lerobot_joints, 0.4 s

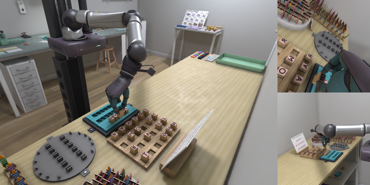R joints -31 88 -77 76 52 56 62, 617 -171 97, 1 0 -100, -5 -100 0, 7, tips 15 31 124, 16 61 125, 7 45 62, -10 42 56, -22 42 51. Torso joints 751. Camera 1024 -537 503, -55 66 -51, 76 65 2
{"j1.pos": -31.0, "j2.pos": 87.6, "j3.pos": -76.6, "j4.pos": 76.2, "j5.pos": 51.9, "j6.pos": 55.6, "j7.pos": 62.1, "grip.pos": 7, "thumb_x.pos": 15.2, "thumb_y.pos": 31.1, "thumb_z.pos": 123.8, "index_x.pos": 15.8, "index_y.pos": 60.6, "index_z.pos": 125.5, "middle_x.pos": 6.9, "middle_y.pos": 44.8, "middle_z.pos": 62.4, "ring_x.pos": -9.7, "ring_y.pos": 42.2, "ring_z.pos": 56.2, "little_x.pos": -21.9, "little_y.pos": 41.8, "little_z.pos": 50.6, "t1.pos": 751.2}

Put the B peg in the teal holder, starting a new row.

{"j1.pos": -21.1, "j2.pos": 90.3, "j3.pos": -79.2, "j4.pos": 63.0, "j5.pos": 48.2, "j6.pos": 83.4, "j7.pos": 97.5, "grip.pos": 0, "thumb_x.pos": 20.0, "thumb_y.pos": 69.2, "thumb_z.pos": 105.2, "index_x.pos": 23.5, "index_y.pos": 22.3, "index_z.pos": 103.4, "middle_x.pos": 6.8, "middle_y.pos": 44.8, "middle_z.pos": 62.3, "ring_x.pos": -10.6, "ring_y.pos": 42.0, "ring_z.pos": 56.7, "little_x.pos": -21.6, "little_y.pos": 41.9, "little_z.pos": 50.5, "t1.pos": 751.2}
